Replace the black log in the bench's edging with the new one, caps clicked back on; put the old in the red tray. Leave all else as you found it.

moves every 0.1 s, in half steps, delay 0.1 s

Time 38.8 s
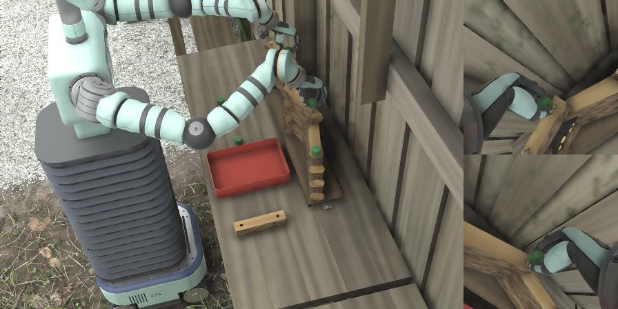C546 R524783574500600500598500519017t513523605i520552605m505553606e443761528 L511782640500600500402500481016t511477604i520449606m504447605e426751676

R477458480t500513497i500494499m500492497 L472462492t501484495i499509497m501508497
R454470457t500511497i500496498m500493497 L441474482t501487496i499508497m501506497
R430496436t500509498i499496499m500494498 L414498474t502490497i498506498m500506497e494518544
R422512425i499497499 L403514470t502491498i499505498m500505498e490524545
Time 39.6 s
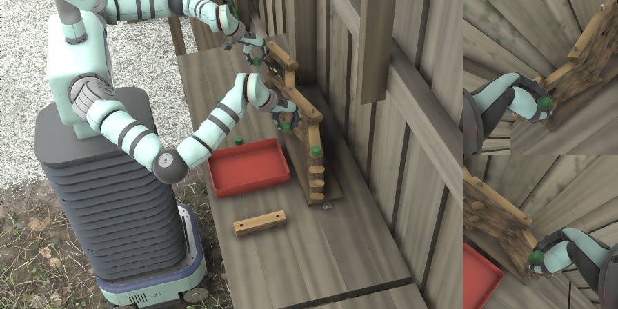C546 R501787548501600500598499519019t513521605i520553606m506553606e423764498 L481787630501600500402501481019t511479604i520449606m506446606e422759690

R471582443t500507499i500498499 L423564478t502494499
R481590451t500506499 L426570480
R488596457 L431574483m499502499
R494596464m500496499 L433574484
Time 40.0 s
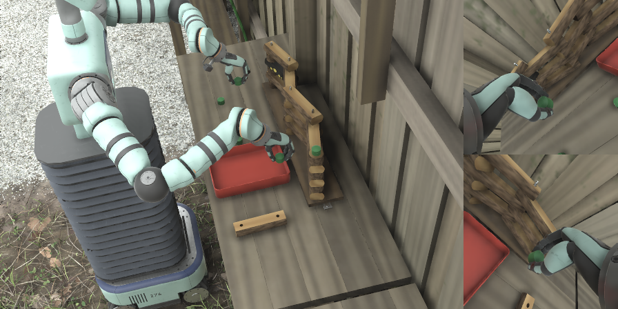C546 R497807536500600500598500519019t513521605i520553605m505553606e412771492 L465802625501600500402501481019t512479605i520448606m506446605e419768692

R496596472t501507499 L435576484
R494592483 L446578485
R496584491m500495498 L457580489
R498570498 L472578494
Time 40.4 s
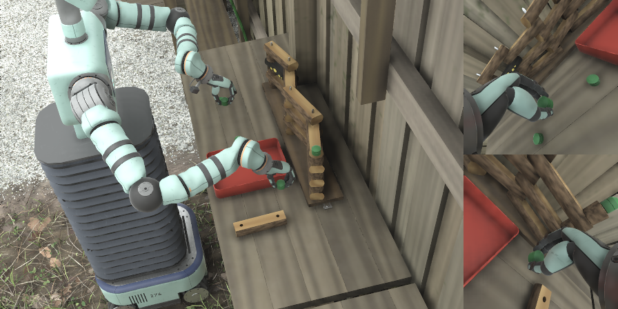C546 R497828532500600500598500519019t513521605i521553605m505553606e408781494 L453820622500600500402500481019t512479605i520448606m505446605e415779691

R497556503 L485576497
R497540503 L494564501
R498526500 L497550503
R498510500 L498536502
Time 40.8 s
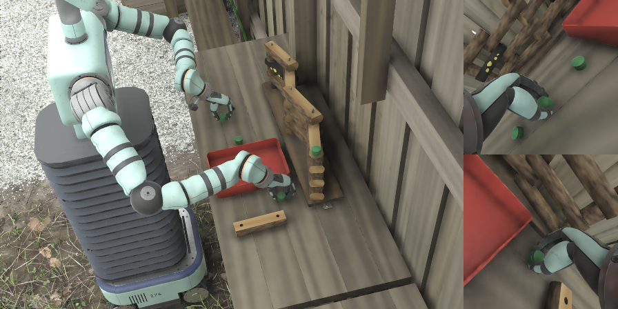C546 R496838532500600500598500519019t513521605i521553605m505553606e407786496 L452835621500600500402500481019t512479605i520448606m505446605e411787690

L498522500
L498510500
R498498502
hold
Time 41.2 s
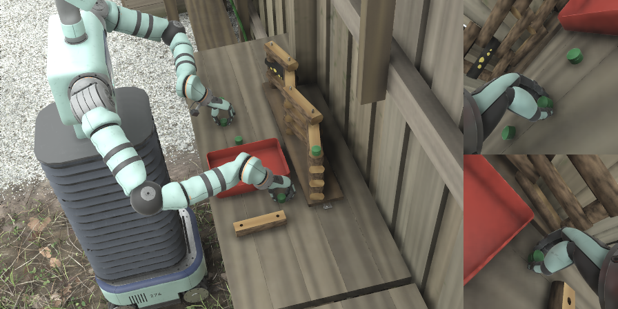C546 R496839532500600500598500519019t513521605i521553605m505553606e407786497 L452838621500600500402500481019t512479605i520448606m505446605e410788690

hold
Rt500505499i499498500m500497499 Lt501496499i500502500m500501500
R498496500t500502500i500499500m500499500 L498496500t500499500i500501500
Rt500499500i500501500m500501500 Lt500501500i500499500m500499500
Rt500499500i500501500m500501500 Lt500501500m500499500
Rt500498500i500502500m500502500 Lt500502500i500498500m500498500
Rt500498500i500503500m500503500 Lt500502500i500497500m500497500
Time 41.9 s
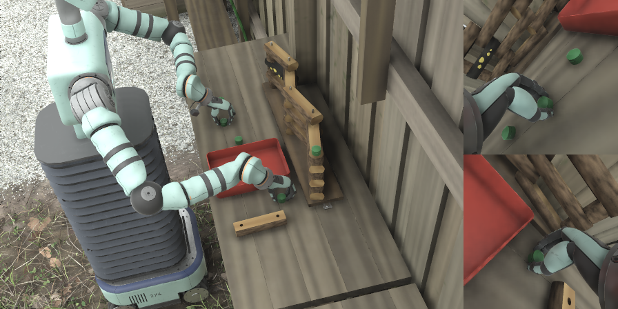C546 R497839532500600500598500519022t513519605i520554606m505554606e407786497 L452838621500600500402500481022t512481605i520447606m505445605e410788690

Rt500495500i500506500m500508500 Lt500505500i500493500m500494500
R498492502t500491499i500511500m500515499 L497494503t501509500i500487500m500489500
R497478503t500487499i500515500m500521498 L497480503t501514500i500483500m500485500
R497460503t500485500i500517500m500518499 L498462502t501516500i500482500m500483500
